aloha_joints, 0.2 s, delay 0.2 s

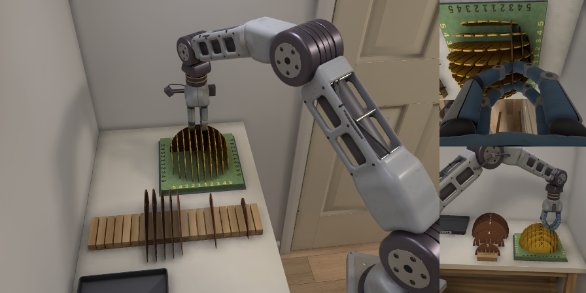R joints 37 47 69 1 64 32, 855 -421 110, 1 0 -100, 35 -94 0, 0, tips 18 -7 146, 18 6 146, -18 6 145, -18 -7 146. Torso joints 352. Base. Camera 566 536 854, 17 -75 -64, -97 -23 0
[0.653, 0.817, 1.201, 0.009, 1.115, 0.559, 0.00, 0.018, -0.007, 0.146, 0.018, 0.006, 0.146, -0.018, 0.006, 0.145, -0.018, -0.007, 0.146, 0.352, 0.000, 0.000, 0.000]

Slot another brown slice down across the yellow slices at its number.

[0.652, 0.794, 1.194, 0.013, 1.143, 0.529, 0.00, 0.018, -0.008, 0.146, 0.018, 0.007, 0.146, -0.018, 0.007, 0.145, -0.018, -0.008, 0.146, 0.352, 0.000, 0.000, 0.000]
